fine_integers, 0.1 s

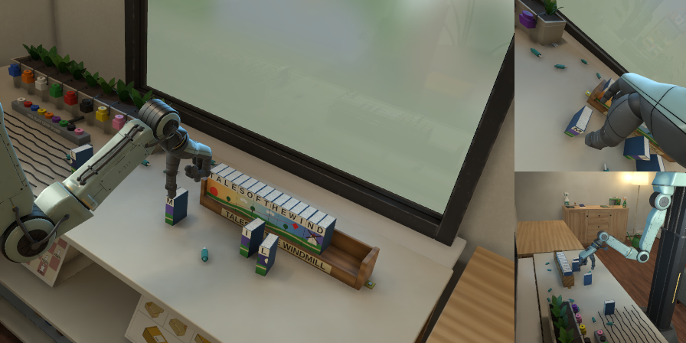R 579 -44 880, 0 -1 -100, 100 4 0, 52, tips 19 7 149, 19 105 150, 8 52 89, -13 48 80. Base. Camera -246 -746 1591, 73 44 -52, 57 -81 12
57858,-4352,87983,21723,22589,-15,5215,1910,736,14884,1943,10515,15004,835,5207,8947,-1342,4849,7975,0,0,0

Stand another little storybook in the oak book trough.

57375,-2781,87275,21684,22734,50,5195,1913,731,14884,1969,10532,14999,837,5208,8959,-1344,4845,7935,2,-1,1
